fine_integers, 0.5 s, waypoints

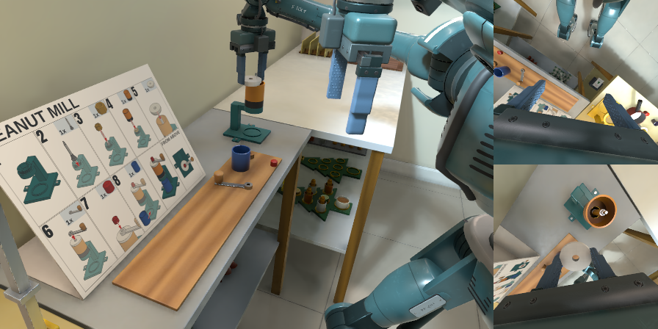R 431 -496 215, -1 0 -100, -82 -58 0, 53. L 318 -3 340, 0 0 -100, -1 100 0, 110. Base. Camera 460 464 523, -3 -86 -52, -100 0 5
43111,-49631,21515,27867,-14465,-92,5336,31799,-298,34034,-143,31412,3,11000,0,0,0

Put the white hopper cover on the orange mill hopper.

41733,-57980,22798,28801,-12274,-84,4554,31796,-305,34035,-7,31415,-9,11000,21,3,-1
